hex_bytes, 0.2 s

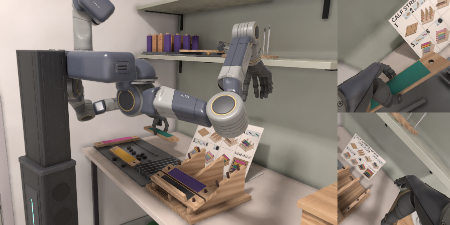R 296 151 981, 0 100 0, 66 0 75, 96, tips 15 -12 123, 21 106 124, 4 106 125, -13 107 122, -28 104 102. L -41 461 1583, 4 100 3, -82 6 -57, 49, tips 15 -15 124, 24 -78 125, 6 -79 125, -10 -40 59, -21 -40 53. Base. Camera 604, 0 21 98, 100 -2 0

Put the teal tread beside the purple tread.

800800800800800800000800800800800800800800800800800800800800800800A458A46998698087FEA677F580E8007F97F18008067F3800800800800800800800800800800
